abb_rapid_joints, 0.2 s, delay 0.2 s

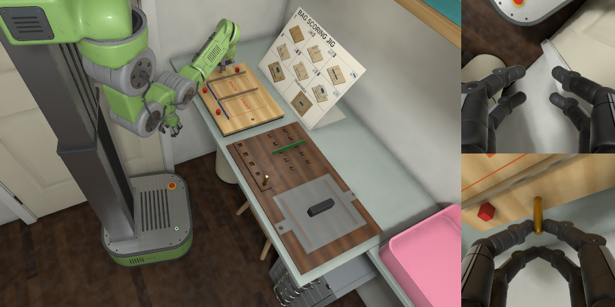R joints -49 5 57 40 44 -90 -95, 417 298 964, 7 52 -85, -99 16 1, 6, tips 18 -10 147, 18 12 147, -18 5 146, -18 -6 145. L joints 6 -38 18 73 153 63 130, 169 242 600, -2 13 -99, -84 53 9, 29, tips 18 23 147, 18 -22 147, -18 -22 147, -18 23 147. Torso joints 780. Base. Camera 166 -769 1817, 18 55 -81, 98 -20 8
T_ROB_R: MoveAbsJ [-49.0,4.6,57.1,40.5,43.7,-90.1,-95.2], vmax, fine, tool0;
T_ROB_R: g_MoveTo 6.2;
T_ROB_R: Set_thumb [18.1,-10.3,147.0];
T_ROB_R: Set_index [18.4,11.8,146.7];
T_ROB_R: Set_middle [-18.4,5.1,145.5];
T_ROB_R: Set_ring [-18.4,-5.7,145.1];
T_ROB_L: MoveAbsJ [5.8,-38.0,17.7,73.1,153.3,62.5,130.4], vmax, fine, tool0;
T_ROB_L: g_MoveTo 29.4;
T_ROB_L: Set_thumb [18.4,23.0,146.6];
T_ROB_L: Set_index [18.4,-22.4,146.6];
T_ROB_L: Set_middle [-18.4,-22.4,146.6];
T_ROB_L: Set_ring [-18.4,22.9,146.6];
Set_torso [779.6];
Set_base [0.0,0.0,0.0];

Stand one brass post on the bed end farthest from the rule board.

T_ROB_R: MoveAbsJ [-48.9,4.4,56.6,40.5,43.4,-89.4,-95.7], vmax, fine, tool0;
T_ROB_R: g_MoveTo 0.0;
T_ROB_R: Set_thumb [18.1,2.1,141.5];
T_ROB_R: Set_index [18.4,-6.2,138.6];
T_ROB_R: Set_middle [-18.4,-8.7,138.6];
T_ROB_R: Set_ring [-18.4,6.9,138.8];
T_ROB_L: Set_thumb [18.4,22.6,146.3];
T_ROB_L: Set_index [18.4,-22.7,146.4];
T_ROB_L: Set_middle [-18.4,-22.7,146.4];
T_ROB_L: Set_ring [-18.4,22.5,146.2];
